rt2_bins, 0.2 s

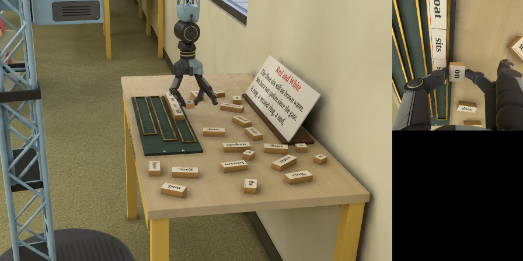R 547 134 70, 5 -1 -100, 99 -14 5, 31, tips 0 -29 176, 30 102 174, 0 25 178, -30 97 175. Base. Camera -131 -1735 754, 33 87 -38, 94 -35 2

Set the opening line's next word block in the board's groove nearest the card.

0 104 99 128 128 130 126 228 128 128 128 128 128 128 128 128 128 128 128 128 128 128 128
